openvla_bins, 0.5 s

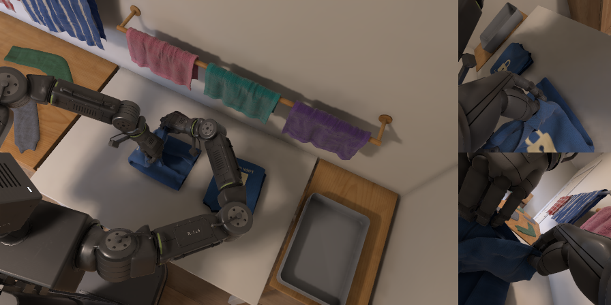R -214 -80 1192, -48 18 86, -76 -58 -31, 0, tips 14 40 101, 18 52 105, 4 51 105, -11 46 103, -23 47 91. L -264 12 1142, -28 32 91, -85 -51 -8, 0, tips 15 -43 101, 26 -47 106, 3 -43 104, -10 -40 102, -23 -41 92. Base. Camera 1999, 8 -42 -90

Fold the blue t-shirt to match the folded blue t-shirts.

146 150 151 132 118 133 0 128 128 128 128 128 128 128 128 128 128 128 128 128 128 128 148 151 151 132 122 131 0 128 128 128 128 128 128 128 128 128 128 128 128 128 128 128 128 128 128
